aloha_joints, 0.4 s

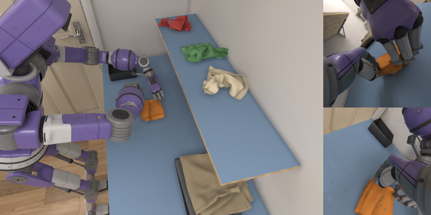R joints 95 2 -106 78 64 -37 -3, 447 181 811, 20 -7 -98, 5 100 -6, 0, tips 16 45 122, 19 56 125, 3 58 126, -13 60 122. L joints 64 40 -46 69 99 -59 -86, 554 184 811, 22 -14 -96, -10 98 -17, 0, tips 16 -41 123, 22 -56 124, 4 -56 126, -13 -60 122. Torso joints 452. Base. Camera 416 -625 1700, 13 64 -76, 97 -23 -3
[1.113, 0.697, -0.811, 1.204, 1.730, -1.031, -1.500, 0.00, 0.016, -0.041, 0.123, 0.022, -0.056, 0.124, 0.004, -0.056, 0.126, -0.013, -0.060, 0.122, 1.657, 0.029, -1.842, 1.367, 1.109, -0.644, -0.052, 0.00, 0.016, 0.045, 0.122, 0.019, 0.056, 0.125, 0.003, 0.058, 0.126, -0.013, 0.060, 0.122, 0.452, 0.000, 0.000, 0.000]

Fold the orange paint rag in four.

[1.100, 0.660, -0.740, 0.976, 1.861, -1.109, -1.755, 0.00, 0.018, -0.051, 0.120, 0.020, -0.044, 0.120, 0.004, -0.054, 0.125, -0.013, -0.060, 0.122, 1.549, -0.126, -1.756, 1.127, 1.110, -0.722, -0.188, 0.00, 0.021, 0.059, 0.115, 0.020, 0.041, 0.118, 0.004, 0.055, 0.126, -0.013, 0.060, 0.122, 0.452, 0.000, 0.000, 0.000]
